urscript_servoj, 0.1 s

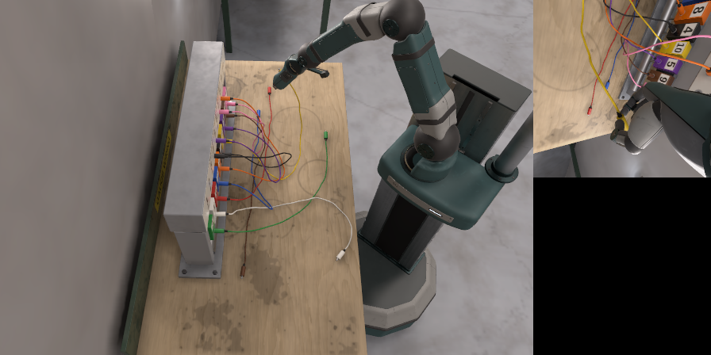R joints 91 28 115 1 -100, 18 -566 214, -60 -55 -58, 78 -25 -57, 3, tips 18 34 106, 19 58 108, 6 45 63. Torso joints 703. Base. Camera 906 157 1340, -40 -36 -84, -67 74 0
servoj([1.5823, 0.4869, 2.0064, 0.0155, -1.7540])
rq_move(248)
set_thumb([0.018, 0.034, 0.106])
set_index([0.019, 0.058, 0.108])
set_middle([0.006, 0.045, 0.063])
set_torso([0.703])
set_base([0.000, 0.000, 0.0000])

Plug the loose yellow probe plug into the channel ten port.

servoj([1.5408, 0.4607, 1.9888, 0.0871, -1.8755])
rq_move(255)
set_thumb([0.018, 0.039, 0.104])
set_index([0.020, 0.052, 0.105])
set_base([0.000, 0.000, -0.0003])
